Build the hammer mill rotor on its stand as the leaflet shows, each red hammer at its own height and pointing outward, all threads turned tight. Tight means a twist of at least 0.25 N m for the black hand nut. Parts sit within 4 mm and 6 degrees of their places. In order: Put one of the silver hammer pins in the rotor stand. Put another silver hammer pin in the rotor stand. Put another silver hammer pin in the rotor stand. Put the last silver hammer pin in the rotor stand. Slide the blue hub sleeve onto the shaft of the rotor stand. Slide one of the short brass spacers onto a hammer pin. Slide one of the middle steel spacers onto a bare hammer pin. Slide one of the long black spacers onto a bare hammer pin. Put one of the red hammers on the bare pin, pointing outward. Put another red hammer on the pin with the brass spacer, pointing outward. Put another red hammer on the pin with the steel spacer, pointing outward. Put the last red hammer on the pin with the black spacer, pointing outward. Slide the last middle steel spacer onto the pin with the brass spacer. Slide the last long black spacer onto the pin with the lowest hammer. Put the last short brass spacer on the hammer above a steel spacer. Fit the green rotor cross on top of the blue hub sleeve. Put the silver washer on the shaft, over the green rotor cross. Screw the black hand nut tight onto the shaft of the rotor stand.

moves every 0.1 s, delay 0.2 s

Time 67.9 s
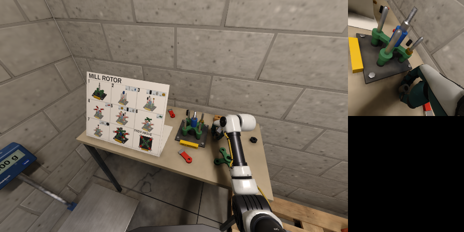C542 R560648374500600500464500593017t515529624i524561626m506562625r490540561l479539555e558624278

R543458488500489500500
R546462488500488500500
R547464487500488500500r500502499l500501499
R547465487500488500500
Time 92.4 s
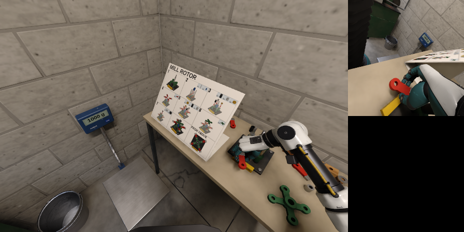C542 R576639332500600499404500527023t515528624i524566625m507566625r490541558l478541552e608605252

B490509437
B490509435
B491509436
B492508444
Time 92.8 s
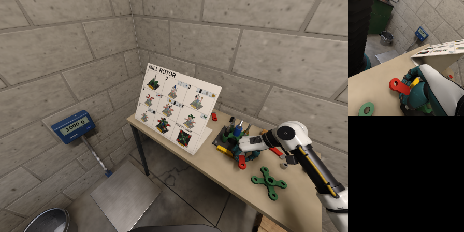C542 R576639332501600500404501527023t515528624i524565625m507566625r490541558l478541552e608605255

B494506456
B496503472
hold
hold
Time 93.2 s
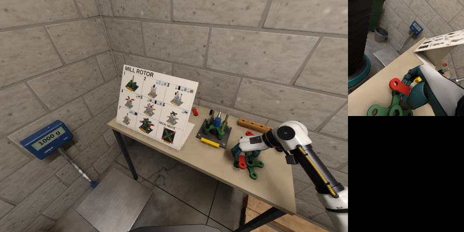C542 R577639333500600500404500527023t515528624i524565625m507566625r490541558l478541552e608605254

hold
hold
Rt501505499r500501499
hold
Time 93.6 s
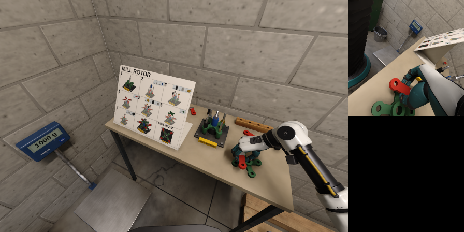C542 R576639332500600500404500527023t515528624i524565625m507566625r490541558l478541552e608605251

hold
hold
R499497501500502500500
R497493505500510500500
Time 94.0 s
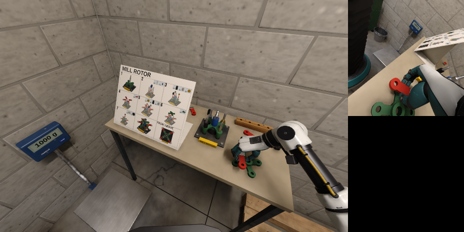C542 R576639332500600500404500527023t515528624i524565625m507566625r490542557l478541552e608605252

R494489511500520499500
R492485515500527499500
R491484516500530500500
R492483515500532500500
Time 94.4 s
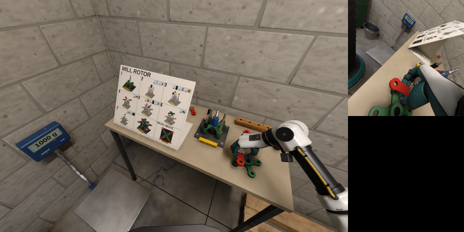C542 R575636336501600500410501544023t515528624i524565625m507566625r490542557l478541552e608605251

R492484515500533500500
R493483515501532500500
R493484515501532500500
R493484514500531499500
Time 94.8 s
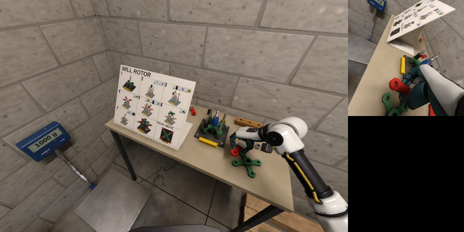C542 R573630342500600499438501578023t515528624i524566625m507566625r490542557l478541552e604610252

R493485514500530499500
R493485513500530499500
R494486513500529499500
R494486512499528499500
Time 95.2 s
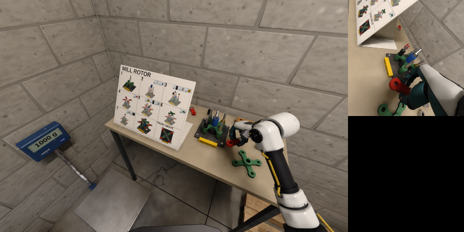C542 R571625348500600499476501597023t515528624i524566625m507566625r490542557l478541552e588621259

R494487511499528499500
R494487511499528499500
R494487512500529499500
R494487512500530499500
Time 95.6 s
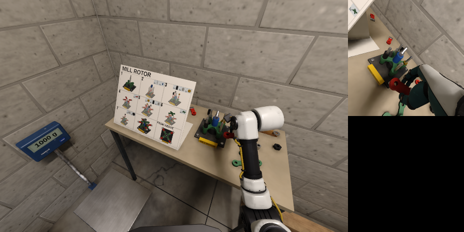C542 R569620353500600499516501599023t515528624i524566625m507566625r490542557l478541552e564627271

R493488513500531500500
R493489514499532500500
R494491514499532499500
R494493514500532499500
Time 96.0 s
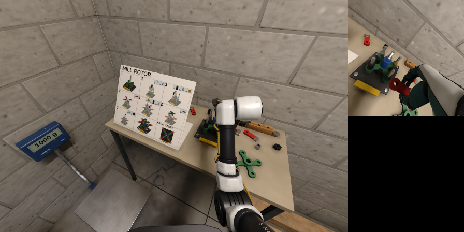C542 R567616358498600499556502583023t515528624i524566625m507566625r490542557l478541552e545623281

R494495513500531499500
R494497512500528500500
R495498510500524500500
R497498506500515499500
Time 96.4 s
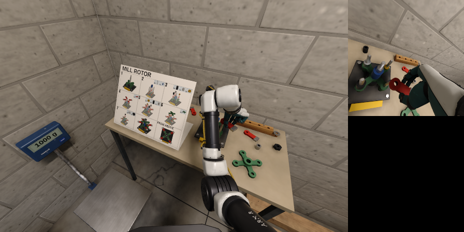C542 R565614364499600499586502551023t515528624i524566625m507566625r490542557l478541552e535616289

hold
R499497499500501500500
hold
hold
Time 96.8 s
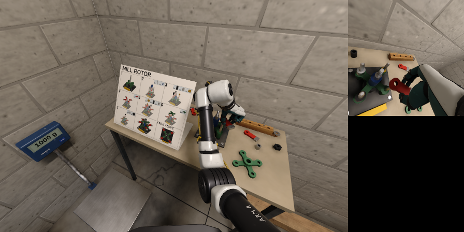C542 R564615366499600499594501535023t515528624i524566625m507566625r490542557l478541552e533612293

R499501498501501500500
R500505498
R500508498
R500509498500501500500
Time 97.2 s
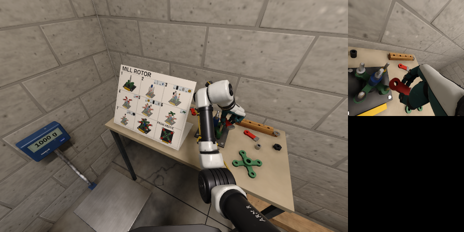C542 R564615366499600499594501534023t515528624i524566625m507566625r490542557l478541552e533612293

R499510498
R499511499
R499513499
R499517499
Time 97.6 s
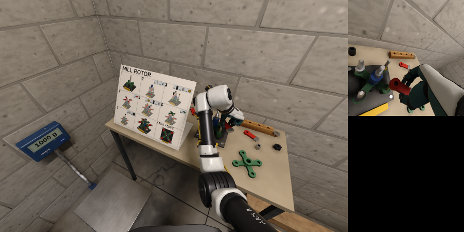C542 R564620366499600499594502533023t515528624i524566625m507566625r490542557l478541552e533614291

R499519499
R499519499
R499519498
R499518499
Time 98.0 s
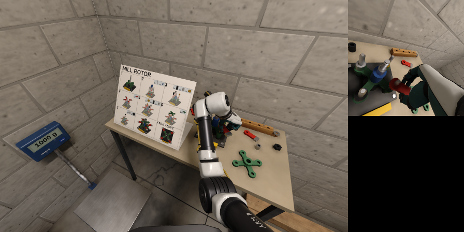C542 R564628366499600499594502533023t515528624i524566625m507566625r490542557l478541552e533617288

R499513499
R499508499
hold
hold
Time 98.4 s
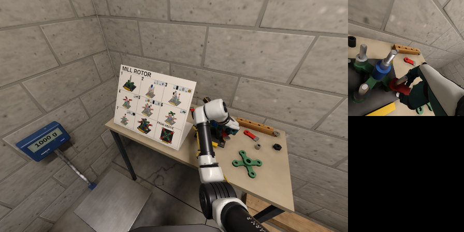C542 R564635366499600499594502533023t515528624i524566625m507566625r490542557l478541552e533619285

hold
hold
hold
hold
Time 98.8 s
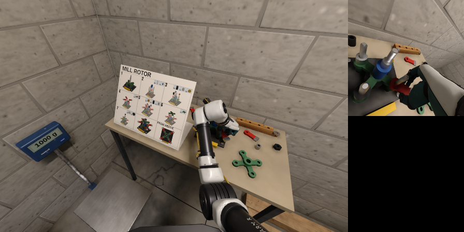C542 R564636366499600499594502533023t515528624i524566625m507566625r490542557l478541552e533619285

R499497498
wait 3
R499498499500500499500t500503500i500499500m500499500
R499496500t499500500i500499500m500499500
R498486500t500498500i500502500m500502500
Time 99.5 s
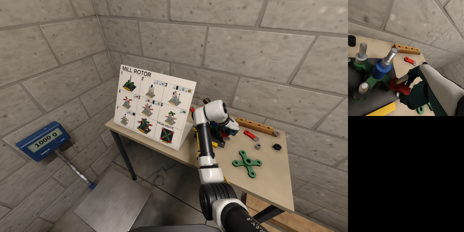C542 R564636366499600500594501533023t516528624i524566625m507566625r490542557l478541552e533620285

R499474499t500496500i500504500m500504500
R499463499t500489500i500511500m500511500r500500502l500500502
R501460499i500511500m500511500l500500503
R511465502500498499500t500492500m500508500r500498506l500499503
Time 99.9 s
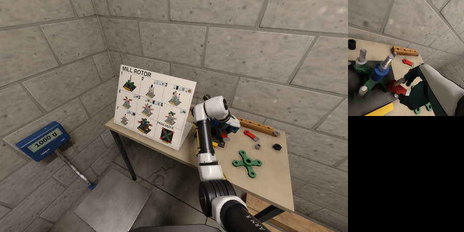C542 R564629366499600500594501533029t515525624i524569625m507569625r490542557l478541552e533618287

R523477505500496499500l500500503
R537498509500493500500r500499504l500500502
R545516511500492500500t500499500r500500502
R547528511500492500500r500500502l500500502
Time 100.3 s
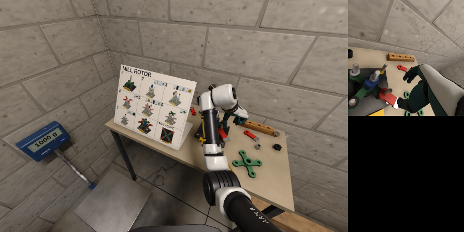C542 R571618368500600500593500536047t515516624i524578625m507578625r490540563l478540556e537614292

R546531511501492500500r500500502
R545532511501492499500
R544533511501493499500l501499501
R543532511501493500500
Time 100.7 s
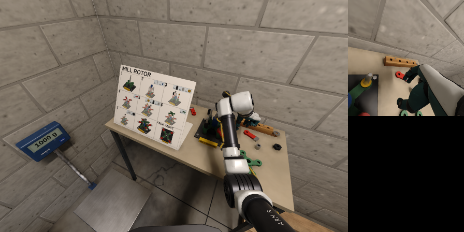C542 R590630373500600499588501547048t515515624i524578625m507578625r490540565l478541558e553615290

R541532510501493500500
R533525507501494499500l501499501
R523518505501496499500
R511508502
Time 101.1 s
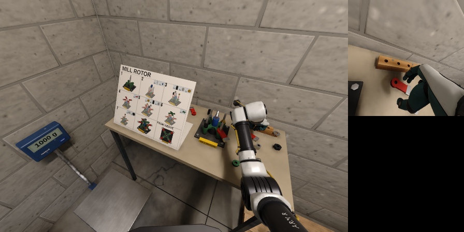C542 R607643377500600499583500555048t515515624i524578625m507578625r490540566l478540559e565614288

hold
hold
hold
hold
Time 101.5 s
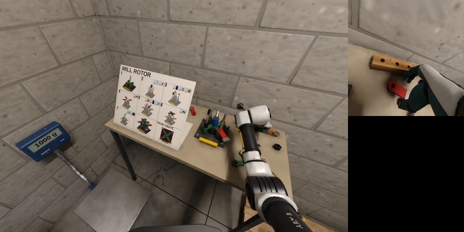C542 R612647378501600500582500557048t515515624i524578625m507578625r490540566l479539560e569613288

R500505500500499500500t500512500i500488500m500489500
R501511500
R500514499500499501500t500511500i500488500m500489500
R499511499t500508500
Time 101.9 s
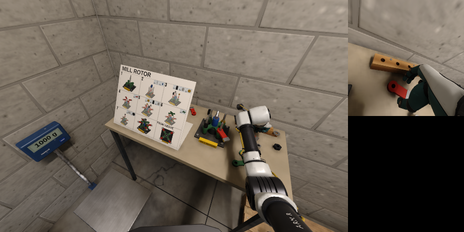C542 R612648379501600500581500558038t515520624i524573625m507573625r490540566l479539560e569613288

R499506499t500502500i500495500m500496500
Rt500499500i499500500m499500500
Rt501503499i499498499m499498499r500500499l500500499
Rt501506498i499497499r500500497l500500497
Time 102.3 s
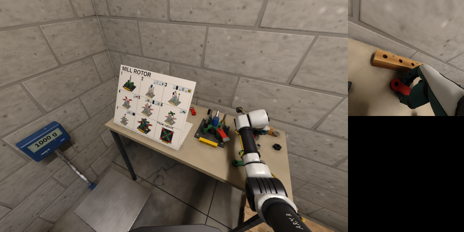C542 R612652379500600500581500559024t515527625i524565626m507566625r490540566l479539560e568614287

Rm500498499l501500497
Rt501506499m500497500r500500497
Ri500496499r500500497l501501497
R499493499
R499483498r500500497
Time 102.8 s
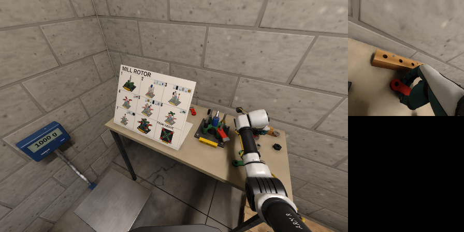C542 R612653379500600500581500559023t515527624i524565625m506565625r490540563l479539557e568614287

R495470501500495499500t500507499m500497499r500501497l500500498
R487458504500486499500
R480454507500478500500
R476456508500474500500r500501499l500501499
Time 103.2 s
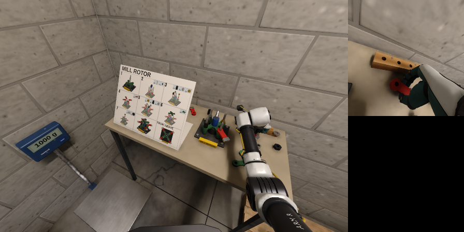C542 R611648379500600500580500560023t515527624i524564625m506565625r490540560l479540554e569614287

R474461509500472500500
R473465510500471500500
R474468510499471500500
R473470510499471500500
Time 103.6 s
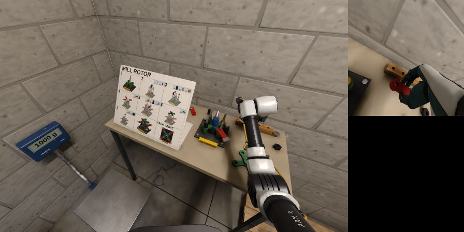C542 R603631382500600500555500583023t515527625i524564625m506565625r490542558l479541552e570611289

R472473509500471501500
R471476510500471501500
R470480510500471501500
R469484511500471500500
